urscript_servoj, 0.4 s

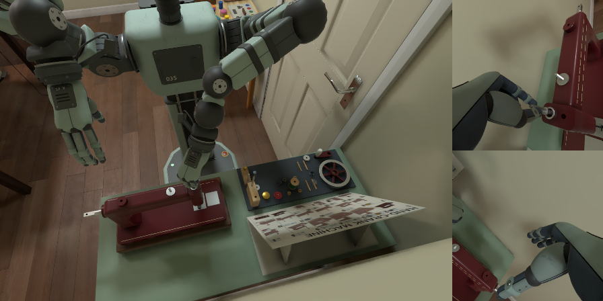R joints 161 38 65 111 78 -23 -21, 438 -186 478, 0 0 -100, 100 0 0, 81, tips 13 -10 103, 18 89 104, 3 90 105, -11 90 102. L joints 128 16 63 112 41 6 -32, 473 -37 276, 5 -2 -100, -76 65 -5, 0, tips 13 -30 104, 14 -46 105, 5 -37 57, -8 -35 50. Torso joints 783. Base. Camera 750 -7 849, -52 13 -85, 24 97 0
servoj([2.8145, 0.6647, 1.1288, 1.9360, 1.3553, -0.4101, -0.3590]) # right
rq_move(0) # right
set_thumb([0.013, -0.010, 0.103]) # right
set_index([0.018, 0.089, 0.104]) # right
set_middle([0.003, 0.090, 0.105]) # right
set_ring([-0.011, 0.090, 0.102]) # right
servoj([2.2341, 0.2835, 1.1074, 1.9556, 0.7114, 0.0982, -0.5657]) # left
rq_move(255) # left
set_thumb([0.013, -0.030, 0.104]) # left
set_index([0.014, -0.046, 0.105]) # left
set_middle([0.005, -0.037, 0.057]) # left
set_ring([-0.008, -0.035, 0.050]) # left
set_torso([0.783])
set_base([0.000, 0.000, 0.0000])

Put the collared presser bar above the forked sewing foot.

servoj([2.2255, 0.2839, 1.1014, 1.9601, 0.7057, 0.1121, -0.5684]) # left
set_thumb([0.013, -0.036, 0.103]) # left
set_index([0.015, -0.040, 0.103]) # left
set_ring([-0.008, -0.035, 0.049]) # left
